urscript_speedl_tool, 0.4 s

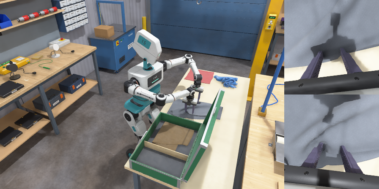R 398 1285 1553, 8 99 15, 89 0 -45, 56. L 480 1290 1716, -6 99 -12, -89 0 45, 56. Base. Camera 1319, -2 57 82, 100 4 0

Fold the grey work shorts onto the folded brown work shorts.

speedl(in_tool([-0.001, 0.000, 0.007, 0.00, 0.00, 0.00]), a=5) # right
rq_move(143) # right
speedl(in_tool([0.000, 0.000, 0.010, 0.00, 0.00, 0.00]), a=5) # left
rq_move(143) # left
set_base([0.000, 0.000, 0.000])
